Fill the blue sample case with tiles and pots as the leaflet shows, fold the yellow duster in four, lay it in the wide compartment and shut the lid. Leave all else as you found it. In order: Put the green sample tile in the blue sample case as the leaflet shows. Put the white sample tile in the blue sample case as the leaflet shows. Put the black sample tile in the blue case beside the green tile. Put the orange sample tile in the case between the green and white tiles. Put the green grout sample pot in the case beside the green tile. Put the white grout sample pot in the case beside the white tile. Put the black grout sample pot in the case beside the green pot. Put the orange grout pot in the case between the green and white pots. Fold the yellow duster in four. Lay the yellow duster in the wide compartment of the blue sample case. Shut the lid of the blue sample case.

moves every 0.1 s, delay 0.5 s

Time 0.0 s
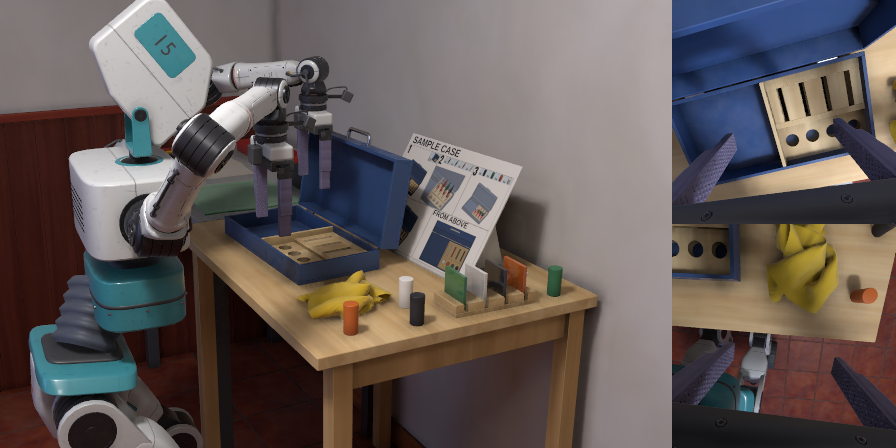C518 R468636676500600500540500408128e446578605 L486637769500600500540500408128e417582795

hold
R500498500 L500498500
R500494500e500494500 L500493500e500494500
R500487500e500486500 L500487500e500486500
R500481500e500481500 L500481500e500480500
R500477500e500479501 L500477500e500479499
R500474500e499478501 L500474500e500479498
R500476500e499479501 L500476500e500479499
R500481500e500480500 L500481500e500480500
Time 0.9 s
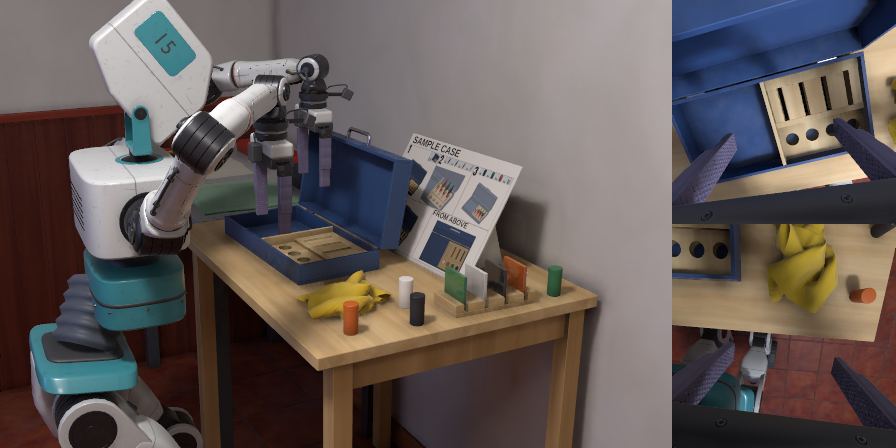C518 R468634676500600500540500408128e446577605 L486636769500600500540500408128e417582794

R500482500e501480500 L500482500e500480501
R500481500e500480500 L500481500e500480501
R500480500e500480500 L500479500e500480500
R500479500e500480500 L500479500e500480500
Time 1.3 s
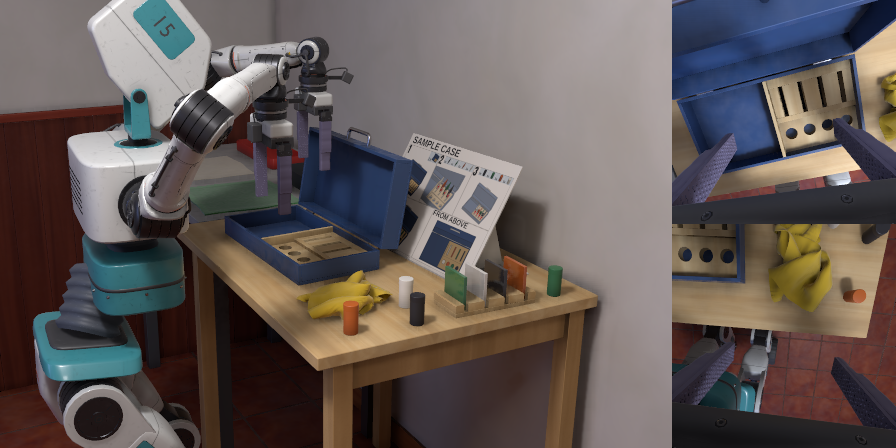C518 R468623676500600500540500408128e445568605 L486625769500600500540500408128e417573794

R500480500e500480500 L500480500e500480500
R500481500e500480500 L500481500e500480500
R500480500e500480500 L500481500e500480500
R500480500e500480500 L500480500e500480500
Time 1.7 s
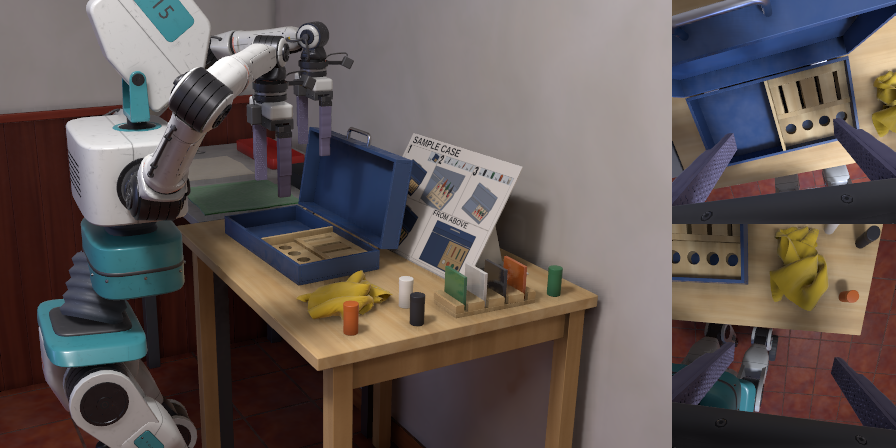C518 R468614676500600500540500408128e445559605 L486616769500600500540500408128e417564794

R500481500e500480500 L500481500e500480500
R500482500e500480499 L500481500e500480501
R500485500e501481499 L500484500e500480502
R500490500e501486499 L500490500e500485502
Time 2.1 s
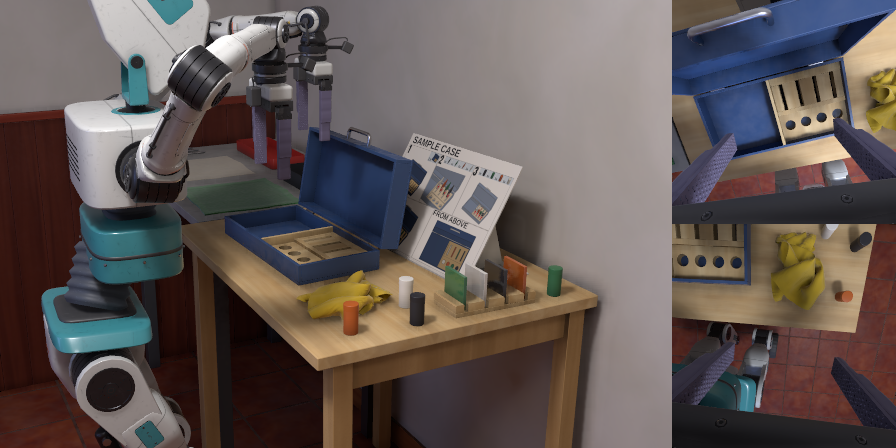C518 R468606676500600500540500408128e445550605 L486607769500600500540500408128e417555794

hold
hold
hold
hold
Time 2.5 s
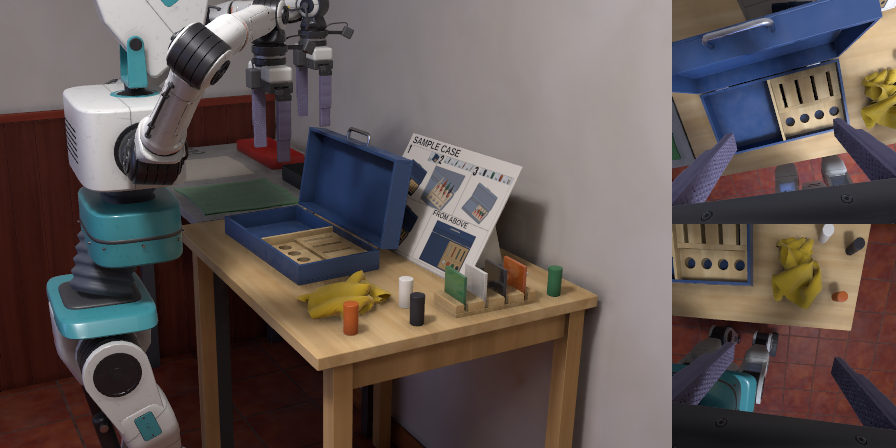C518 R468597676500600500540500408128e445541605 L486599769500600500540500408128e417546794

hold
B505500502
B518500508
B534500514
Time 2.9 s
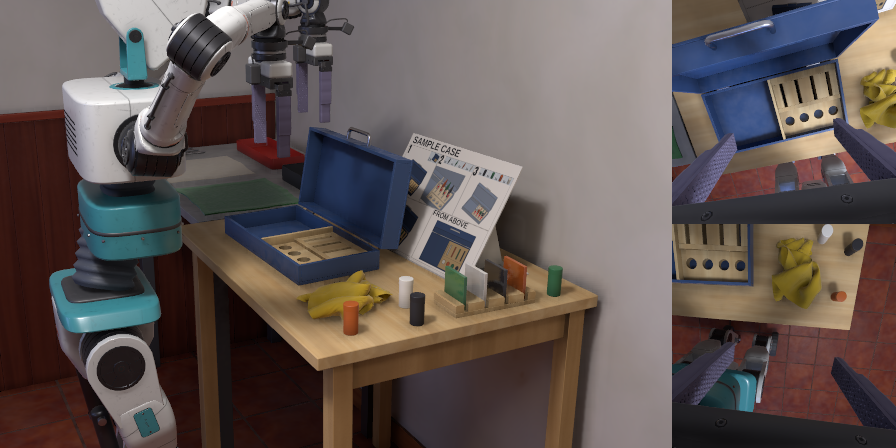C518 R468596676500600500540500408128e446538605 L486597769500600500540500408128e417543795

B544501517
B544501517
B534501514
B518500508
B503500507
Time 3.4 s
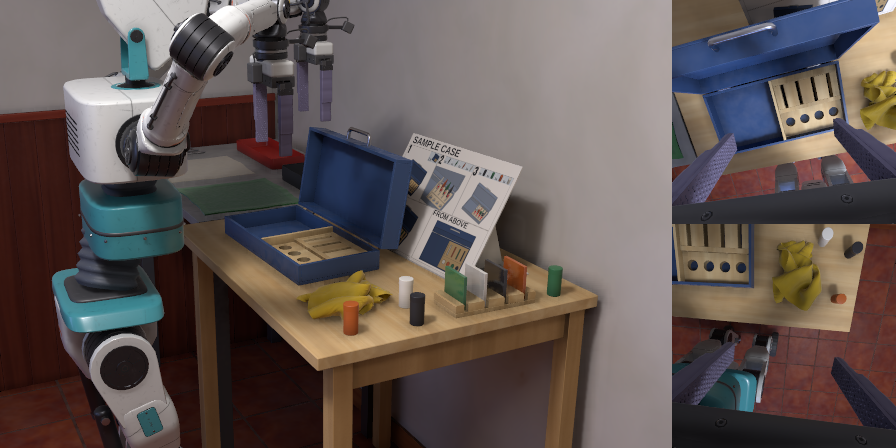C518 R470595677500600500541500409128e449538606 L487597770500600500541500409128e419542796

B495500516
B492500531
L499500502 B491500545
B490499557
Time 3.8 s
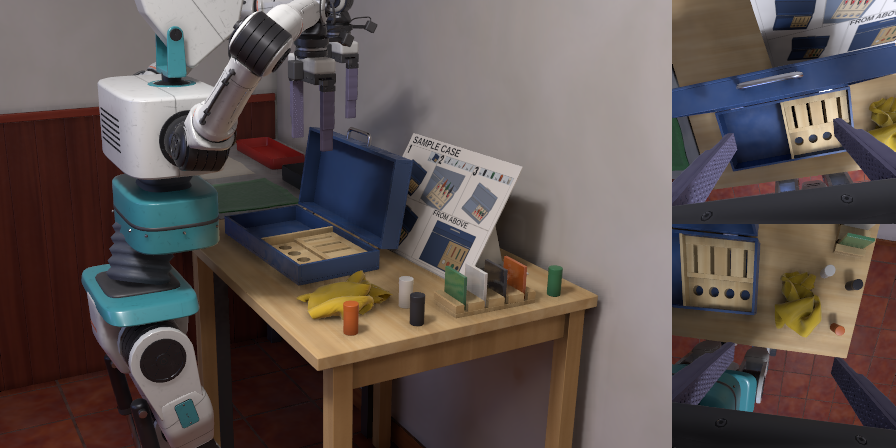C518 R489596690499600500545500411128e470538618 L502598784500600500545500411128e430543806

B489499565
R500499500 L499499500 B488499570
R500500501 B488499572
B488499571
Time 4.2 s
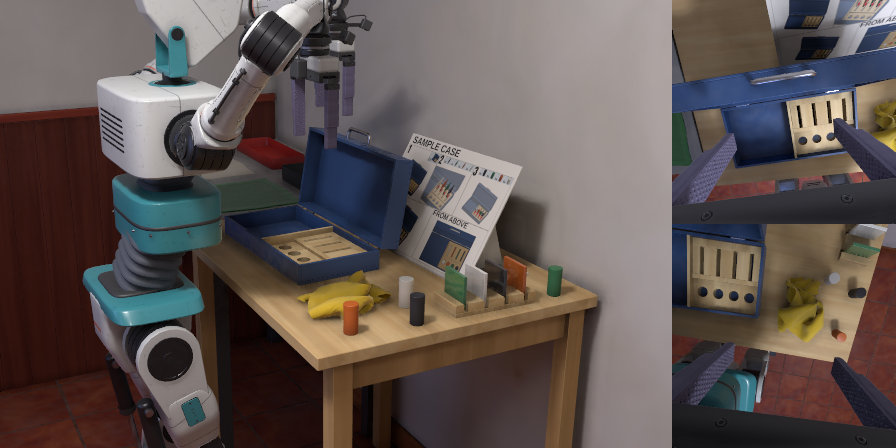C518 R489596694500600500550500413128e474538621 L497597789500600500550500413128e425543807

R500500500 B489499566
B490500558
B492500548
L501500500 B494500535
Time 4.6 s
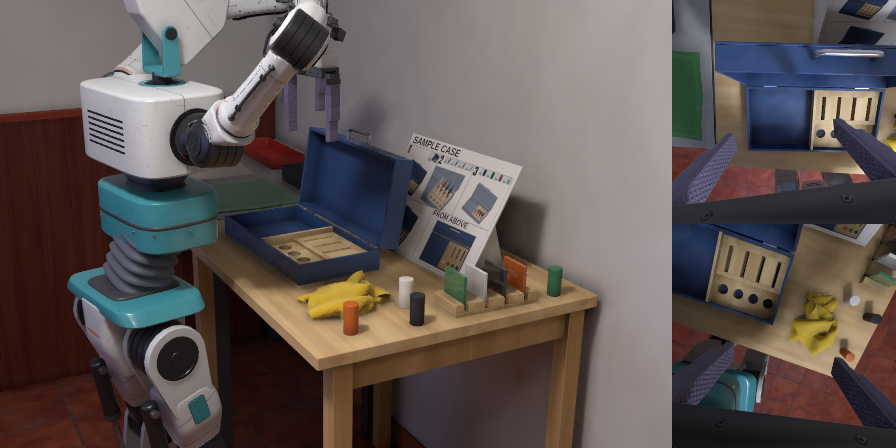C518 R486596709500600500565500424128e486538635 L476597804500600500565500424128e402542808

R501500499 B496500520
L502500499
hold
hold
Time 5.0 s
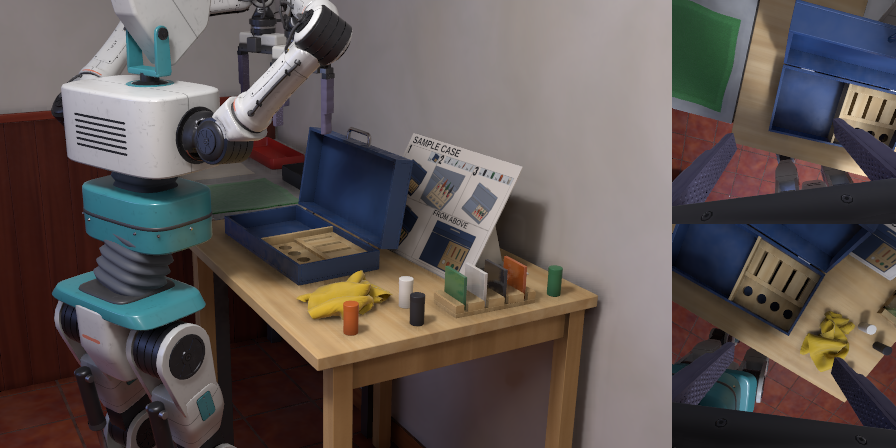C518 R480596725500600500579500439128e495537652 L451597815500600500579500439128e378542804

R500500500
L500500500
hold
hold
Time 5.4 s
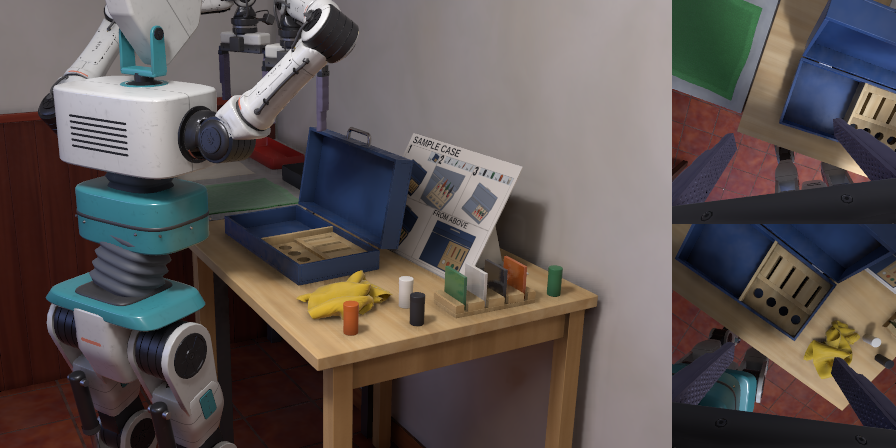C518 R477595729500600500583500444128e497538658 L442597817500600500583500445128e370542801

hold
R505503497500503500460
R510507494500508500460
R517512490500513500460
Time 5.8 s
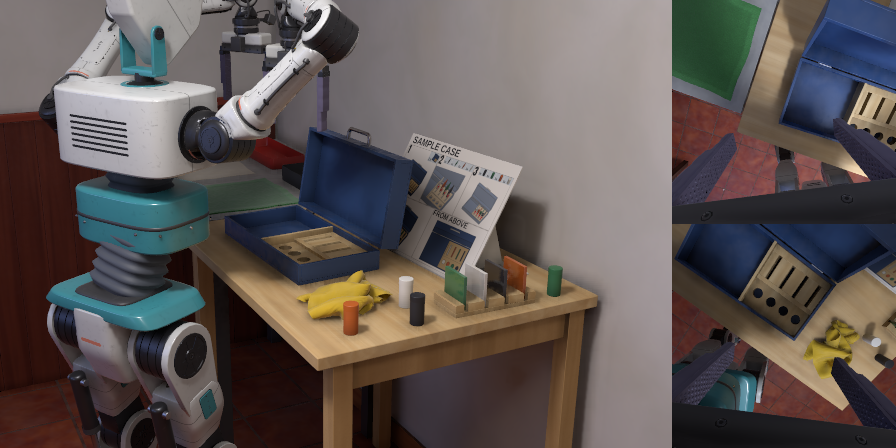C518 R478595729500600500583500444128e497538657 L443597817500600500583500444128e370543801

R523516487500516500500
R526518485500518500500
R527519484500519500460
R527519485499519499460
R527519485499519499460
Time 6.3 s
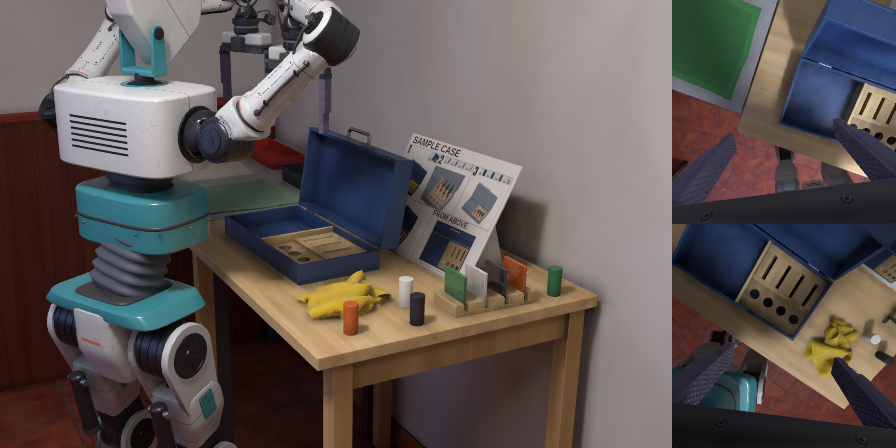C518 R480597728500600500580500440128e498539656 L443597817500600500583500444128e370543801

R527518485500519499460
R527518484500519500460
R527518484500519500471
R527519485499519499500e505529488
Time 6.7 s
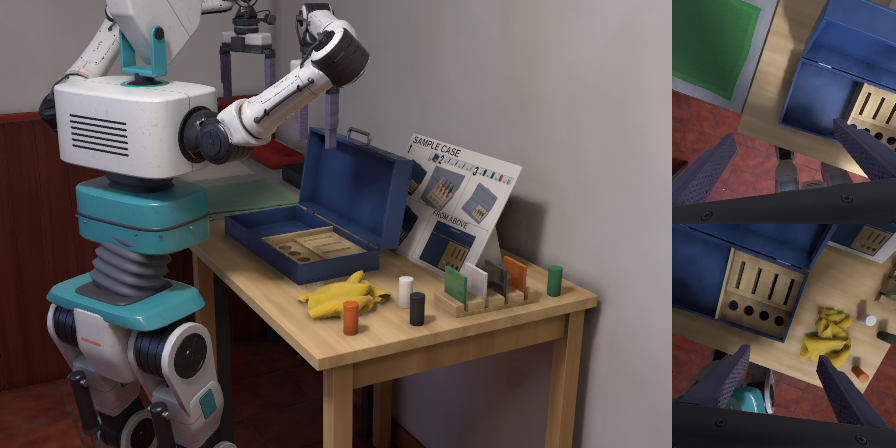C518 R490605722499600500561501421088e502549648 L443597817500600500583500444128e370543801

R528519485499519499500e500521488
R527518485499519499500e496514487
R527518485500519499500e489499485
R527518484500519499500e485489485
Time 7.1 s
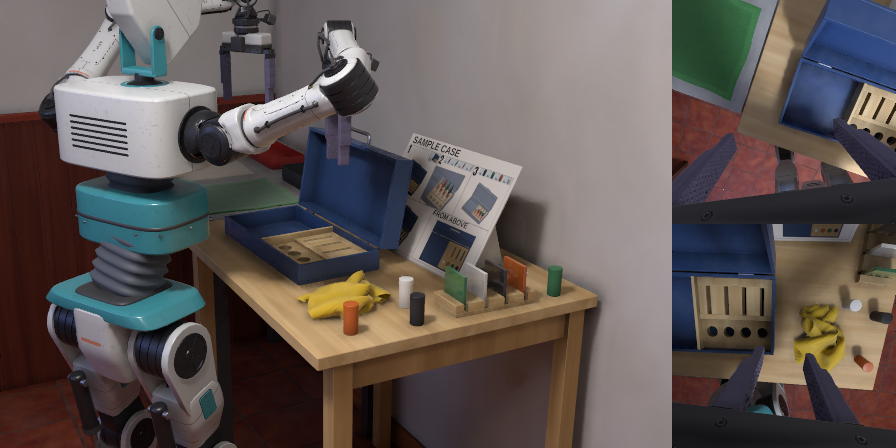C518 R502613715499600500536501407048e506561641 L443597817500600500583500444128e370543801

R527518483500520499500
R527519484500519500500
R527519485500519500500
R527519485499519499500
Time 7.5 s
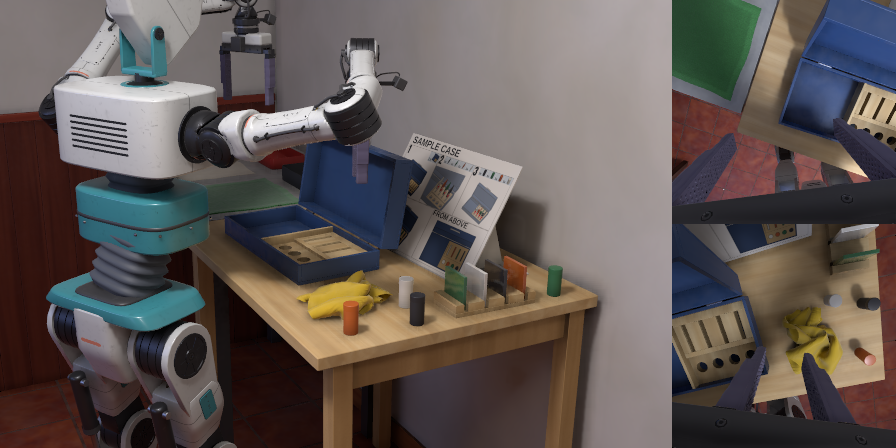C518 R513620709499600500511500401048e507572636 L443597817500600500583500444128e370543801

R527518485499519499500
R527518484500519499500
R527519484500519499500
R527519485500519500500
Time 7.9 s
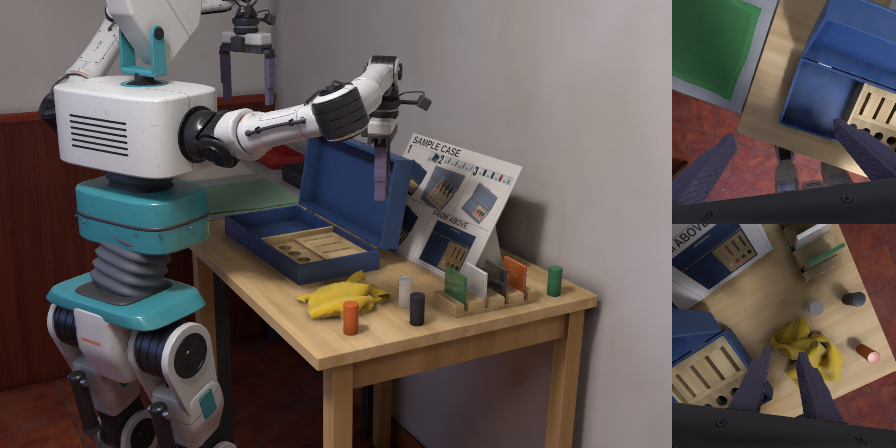C518 R524628703500600500482500402034e502569631 L443597817500600500583500444128e370542801

R527519486500519500500
R527518485500519499500
R526518485500519499500
R526518485500519500500
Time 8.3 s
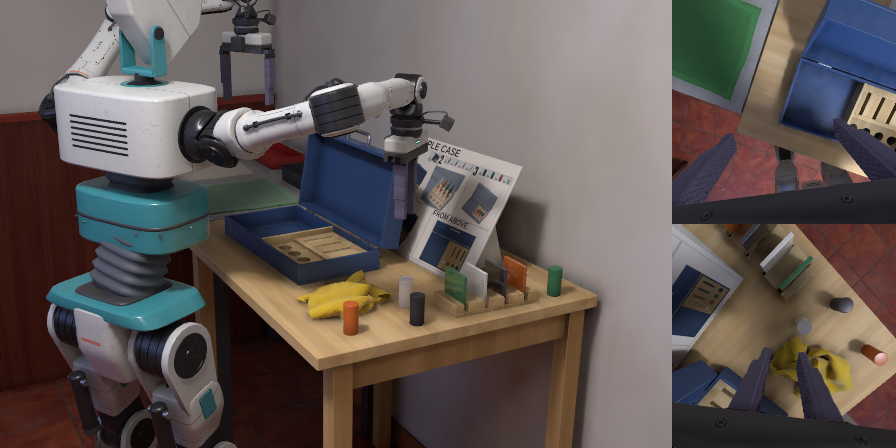C518 R536636696500600500455500411034e500567630 L443597817500600500583500444128e370543801

R526519485500518500500
R525518486499517499500
R517518490499512499500
R509516495500506499500
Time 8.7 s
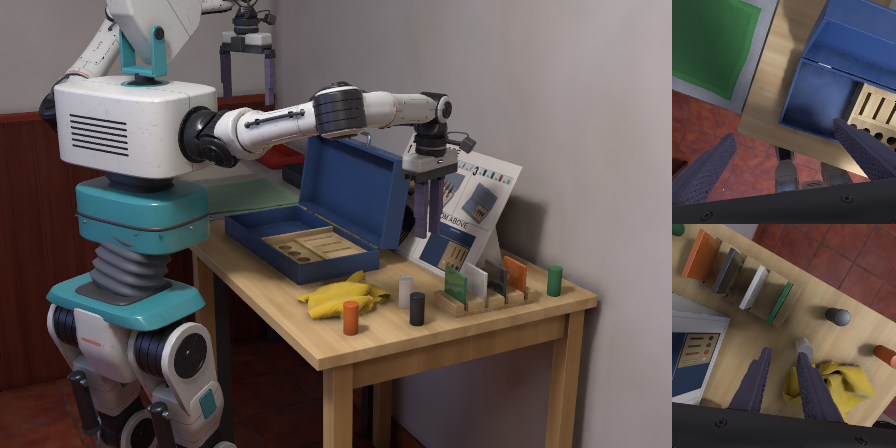C518 R550646688500600500428500430034e502569631 L443597817500600500583500444128e370543801

R503510498500503499500
R501503500
hold
hold
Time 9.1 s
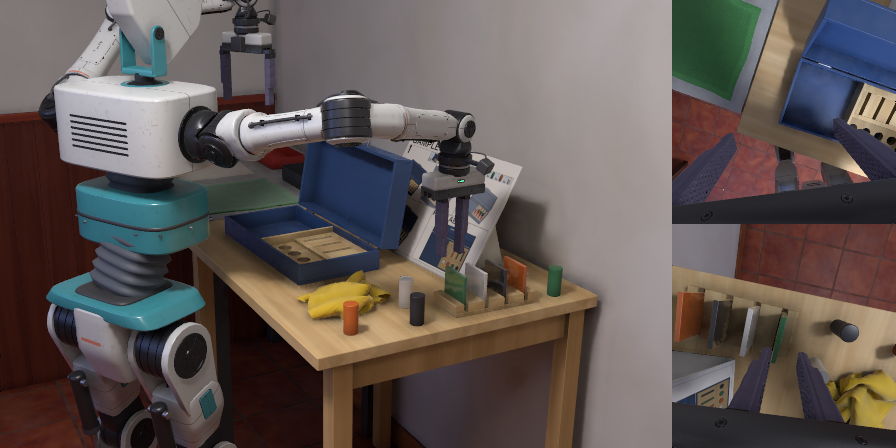C518 R561654682499600500412499453034e505573633 L443597817500600500583500444128e370542801

R500506502500499500500
R500513503
R499519503
R500521503
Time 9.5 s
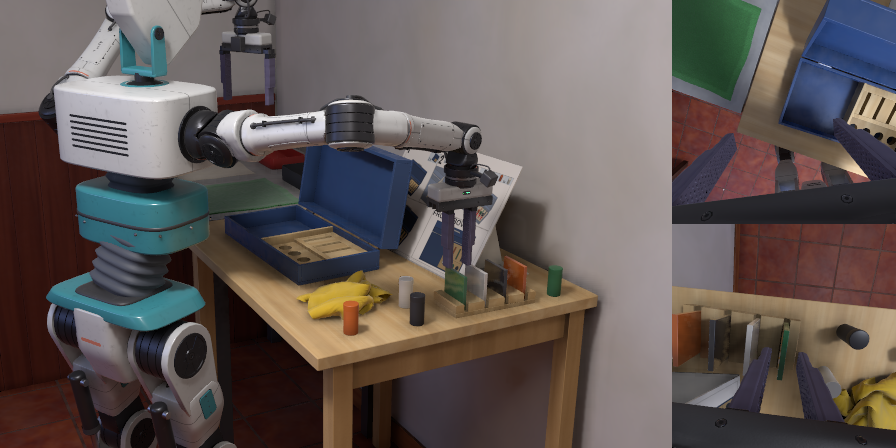C518 R563658681500600500409500459034e506575634 L443597817500600500583500444128e370542801

R500519502
R500516500
R500509500
hold
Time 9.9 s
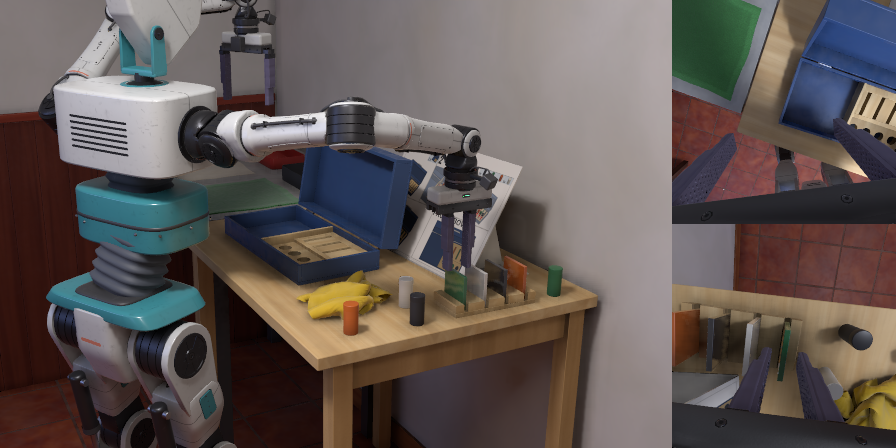C518 R563661681500600500409500458034e507576634 L443597817500600500583500444128e370543801

hold
R500499500500500500466
hold
hold
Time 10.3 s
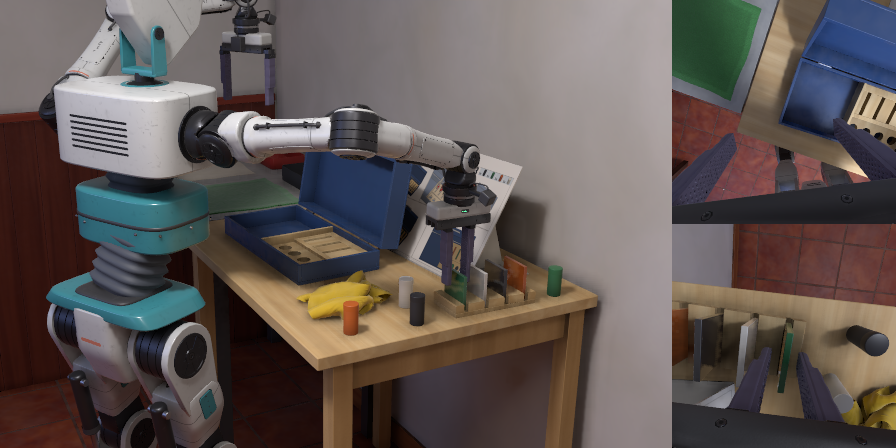C518 R563669682500600500409500458034e509579635 L443597817500600500583500444128e370542801

R500500500
hold
hold
hold
hold
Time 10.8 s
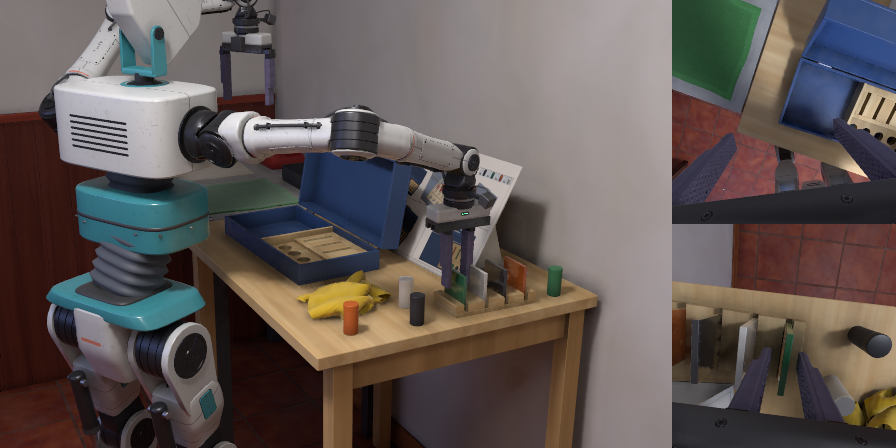C518 R563670682500600500409500458034e509579635 L443597817500600500583500444128e370543801

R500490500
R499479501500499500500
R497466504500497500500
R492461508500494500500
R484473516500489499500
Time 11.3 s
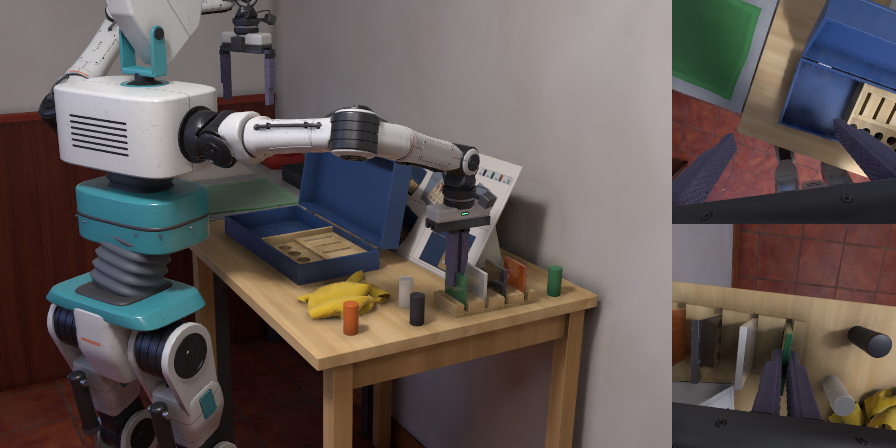C518 R563670682500600500409500458007e509579635 L443597817500600500583500444128e370543801

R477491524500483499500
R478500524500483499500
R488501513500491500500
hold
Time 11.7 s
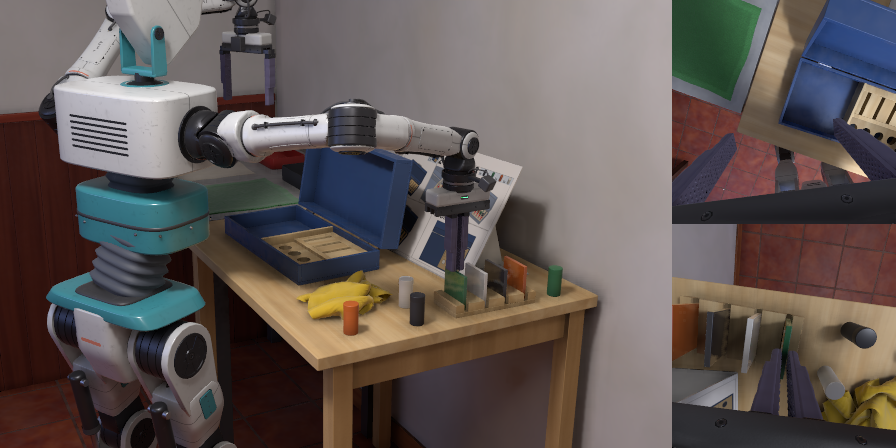C518 R562659683500600500411500455008e507577635 L443597817500600500583500444128e370543801

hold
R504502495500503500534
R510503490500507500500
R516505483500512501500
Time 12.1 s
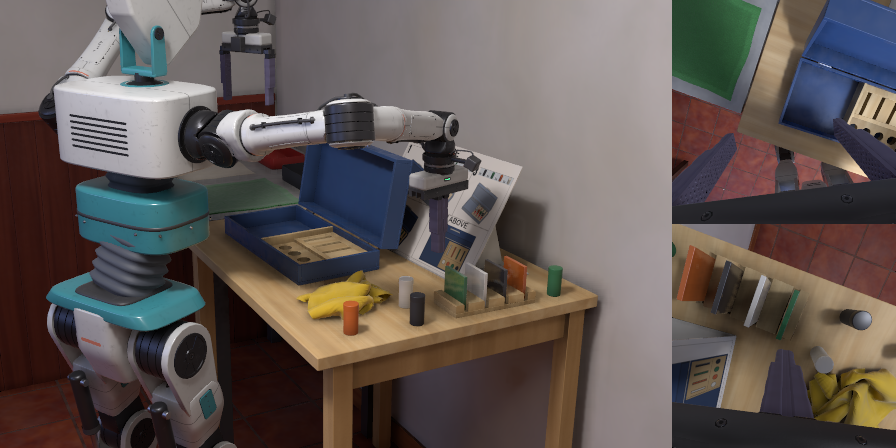C518 R553655692502600500422502437000e506574634 L443597817500600500583500444128e370543801

R519508479501515501500
R517507481501513501500
R513504486500509501500
R506502493499505500500
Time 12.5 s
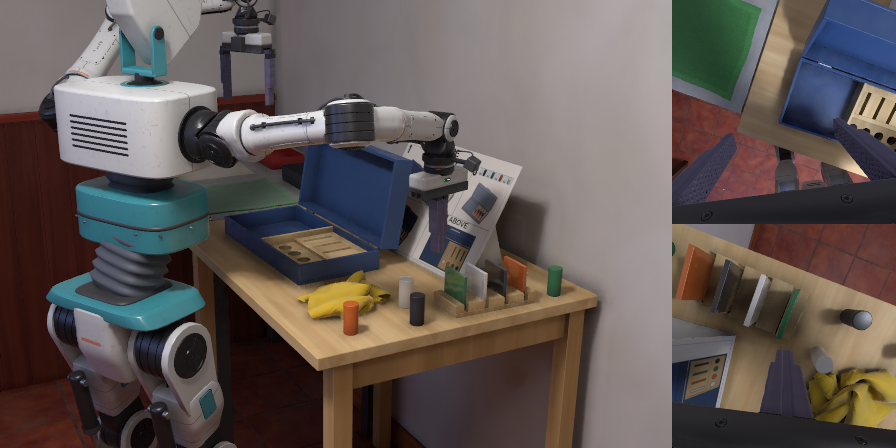C518 R555655691502600500421501439000e506574634 L443597817500600500583500444128e370543801

R502501498
hold
R500500500500500500500
R500501500
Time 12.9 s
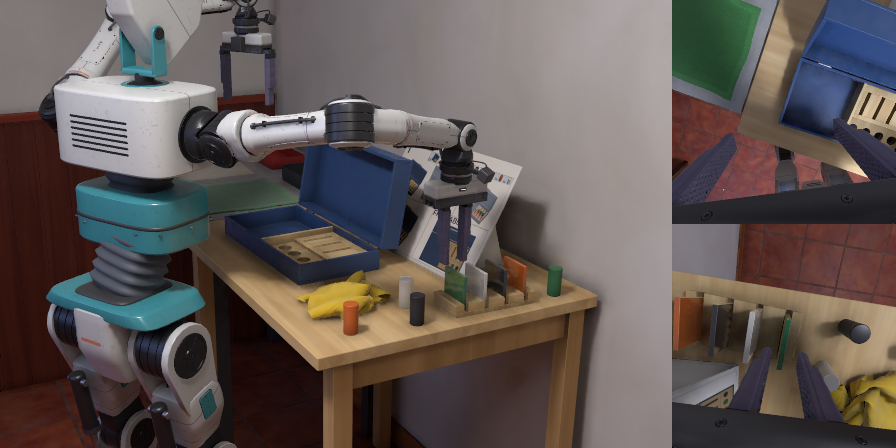C518 R562658683500600501411500455034e506575634 L443597817500600500583500444128e370543801

R500506501
R500513501500499500500
R500519501
R500522500500499500500
R500520500
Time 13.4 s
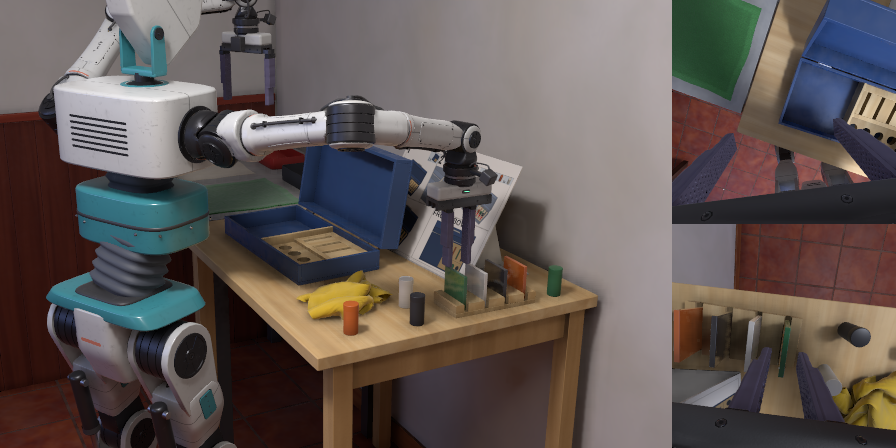C518 R563658682500600500409500458034e507575634 L443597817500600500583500444128e370542801

R500515500
R500508500
R500503500
hold
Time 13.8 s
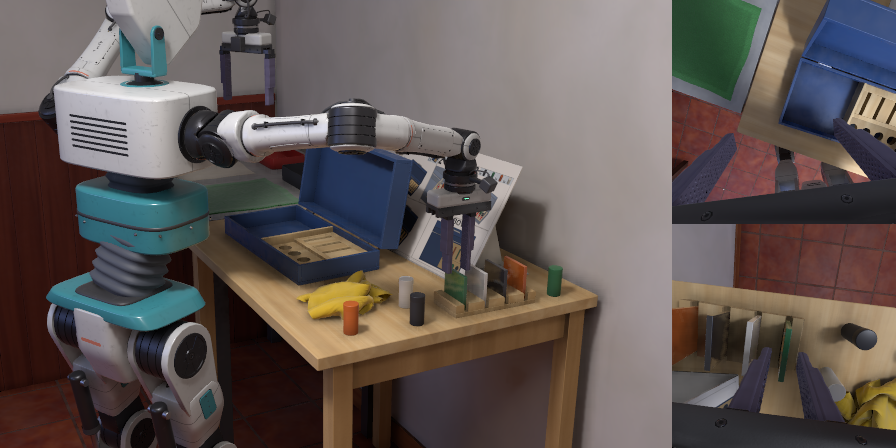C518 R563663682500600500410500457034e508577635 L443597817500600500583500444128e370543801

R500500500500500500466
hold
hold
hold
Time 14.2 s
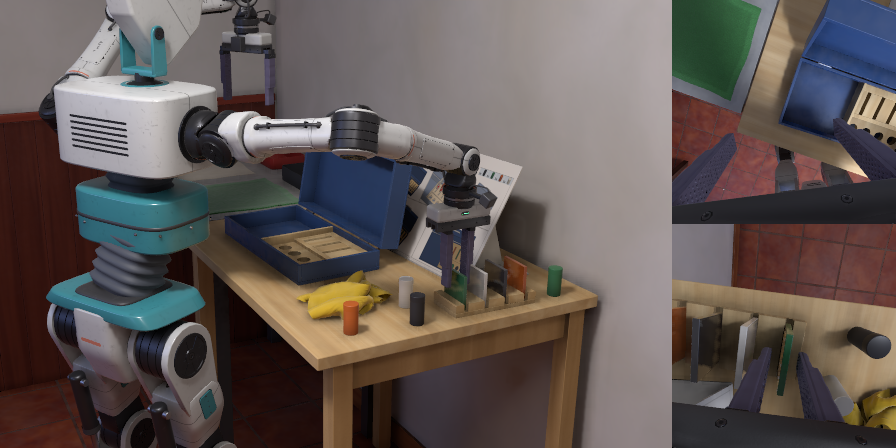C518 R563670682500600500410500457034e509579636 L443597817500600500583500444128e370542801

hold
hold
hold
hold
R500490500
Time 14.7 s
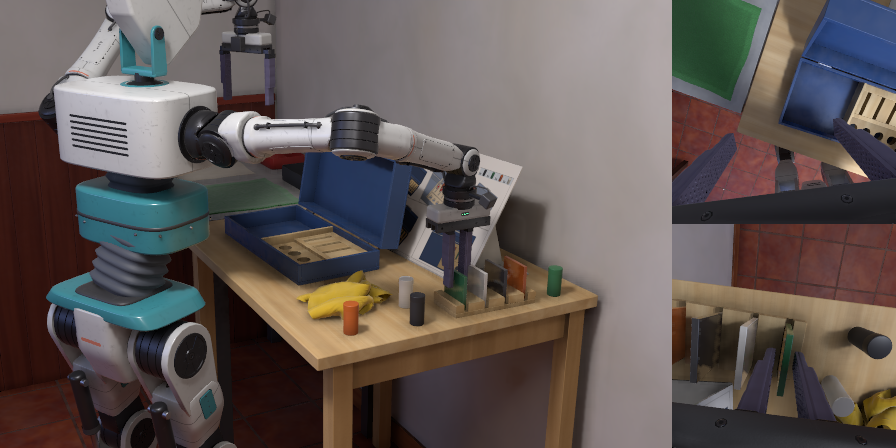C518 R563670682500600500410500457013e509579636 L443597817500600500583500444128e370543801

R499478501
R496466504500497500500
R492462508500494499500
R485474516500488499500
R478490523500483500500
R475499527500481499500
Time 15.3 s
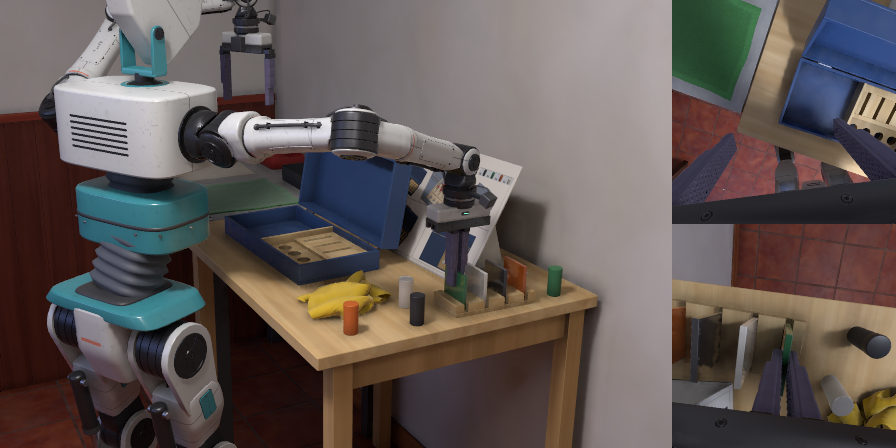C518 R563669682500600500410500457007e508579635 L443597817500600500583500444128e370543801

R474500527500481499500
R474500527500481499500
R474500527500481500500
R474500527500481500500
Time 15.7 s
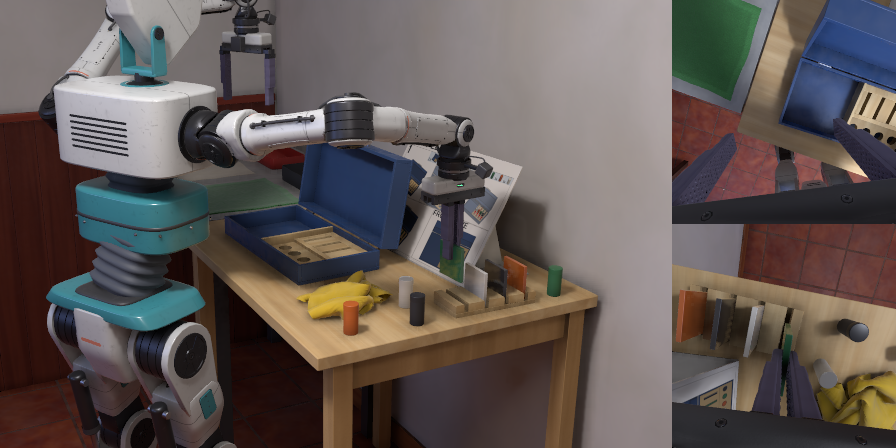C518 R559655686501600500415501448007e506574634 L443597817500600500583500444128e370542801

R475500527500481499500
R475500527500481499500
R474500527499481499500
R474500527499481499500
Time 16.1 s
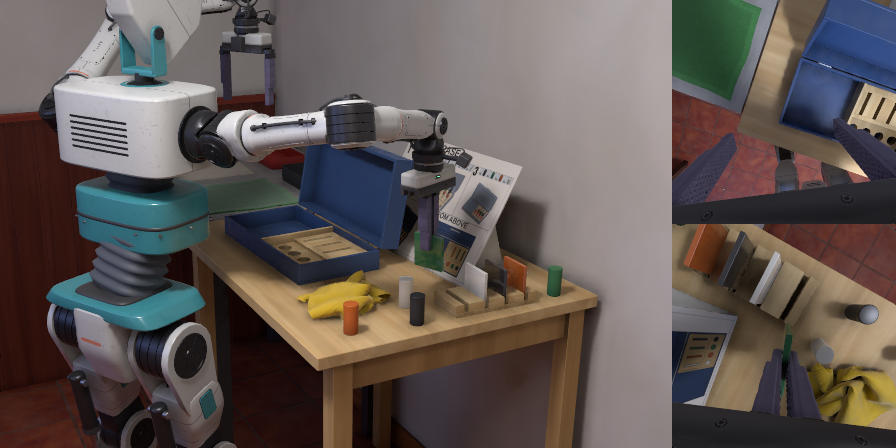C518 R548655698503600500433502426007e507575634 L443597817500600500583500444128e370543801

R475500528500481499500
R475500528500481499500e509540524
R474500527500481499500e508532529
R474500527500481499500e507524530
